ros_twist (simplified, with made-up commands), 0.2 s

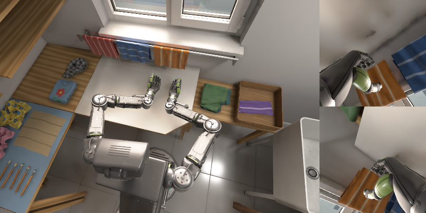R 658 -89 927, 90 0 43, 43 0 -90, 61, tips 15 9 124, 21 84 125, 4 85 125, -12 85 122, -27 87 109. L 656 98 925, 91 -1 42, -42 1 91, 60, tips 15 -9 124, 21 -84 125, 4 -84 125, -13 -85 122, -28 -87 109. Base. Camera 59 -168 1887, 36 16 -92, 25 -97 -7

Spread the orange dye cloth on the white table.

right_twist: {linear: {x: 0.088, y: 0.003, z: -0.019}, angular: {x: 0.01, y: -0.27, z: 0.02}}
right_gripper: {position: 0.060}
right_thumb: {thumb_x: 0.000, thumb_y: 0.000, thumb_z: 0.000}
right_index: {index_x: 0.000, index_y: 0.000, index_z: 0.000}
right_middle: {middle_x: 0.000, middle_y: 0.000, middle_z: 0.000}
right_ring: {ring_x: 0.000, ring_y: 0.000, ring_z: 0.000}
right_little: {little_x: 0.000, little_y: 0.000, little_z: 0.000}
left_twist: {linear: {x: 0.087, y: -0.001, z: -0.018}, angular: {x: -0.01, y: -0.26, z: 0.02}}
left_gripper: {position: 0.060}
left_thumb: {thumb_x: 0.000, thumb_y: 0.000, thumb_z: 0.000}
left_index: {index_x: 0.000, index_y: 0.000, index_z: 0.000}
left_middle: {middle_x: 0.000, middle_y: 0.000, middle_z: 0.000}
left_ring: {ring_x: 0.000, ring_y: 0.000, ring_z: 0.000}
left_little: {little_x: 0.000, little_y: 0.000, little_z: 0.000}
cmd_vel: {linear: {x: 0.000, y: 0.000}, angular: {z: 0.00}}
